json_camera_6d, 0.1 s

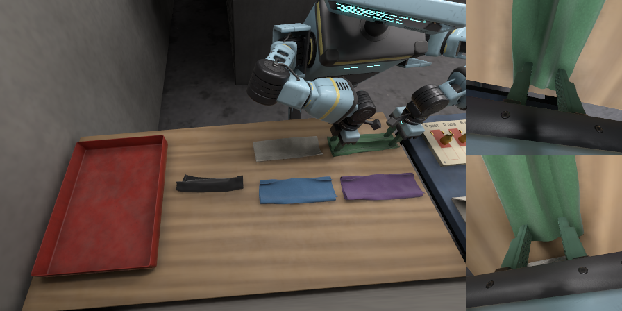R 397 -46 858, 4 51 86, 7 86 -51, 38. L 611 -66 860, 3 51 86, -9 -86 51, 32. Base. Camera 1597, -4 -51 -86
{"right": {"position": [0.397, -0.046, 0.858], "rotation": [0.997, -0.081, 0.001, 0.071, 0.859, -0.507], "gripper": 0.038}, "left": {"position": [0.611, -0.066, 0.860], "rotation": [-0.996, 0.091, -0.018, -0.087, -0.855, 0.511], "gripper": 0.032}, "base": [0.000, 0.000, 0.000]}

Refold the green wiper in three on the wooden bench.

{"right": {"position": [0.397, -0.039, 0.856], "rotation": [0.997, -0.081, 0.002, 0.071, 0.858, -0.508], "gripper": 0.052}, "left": {"position": [0.612, -0.062, 0.860], "rotation": [-0.996, 0.090, -0.017, -0.086, -0.855, 0.511], "gripper": 0.052}, "base": [0.000, 0.000, 0.000]}
